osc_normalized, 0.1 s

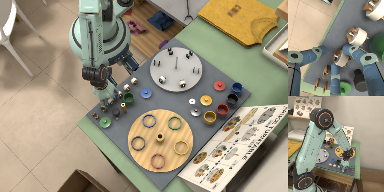R 236 -236 38, 0 5 -100, 100 -1 0, 32, tips 0 -26 147, 20 11 152, -21 11 148. Base. Camera 797 -463 1171, -36 27 -89, 71 70 -7

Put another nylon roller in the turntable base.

[0.003, 0.000, 0.012, 0.000, 0.000, 0.000, 0.76, 0.000, 0.000, 0.000, 0.000, 0.000, 0.000, 0.000, 0.000, 0.000, 0.000, 0.000, 0.000]
